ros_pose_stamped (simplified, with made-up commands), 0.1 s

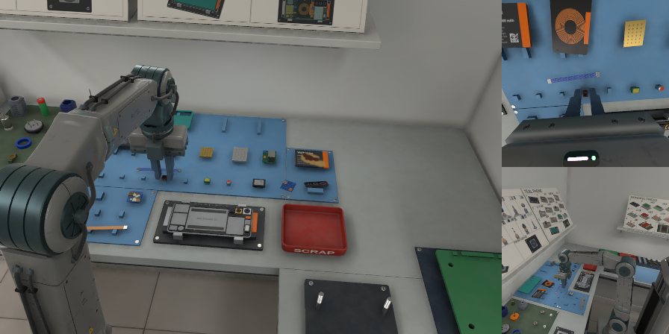R 440 -117 21, 0 0 -100, -17 -99 0, 16. Base. Camera -253 -221 666, 73 -9 -67, -10 -99 3
pose: {position: {x: 0.4397, y: -0.1166, z: 0.0208}, orientation: {x: -0.997, y: 0.083, z: 0.000, w: 0.002}}
gripper: {position: 0.0162}
base: {forward: 0.0000, left: 0.0000, turn_left: 0.000}

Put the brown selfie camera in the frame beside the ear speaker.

pose: {position: {x: 0.4396, y: -0.1164, z: 0.0209}, orientation: {x: -0.997, y: 0.083, z: 0.000, w: 0.002}}
gripper: {position: 0.0082}
base: {forward: -0.0001, left: 0.0000, turn_left: 0.000}
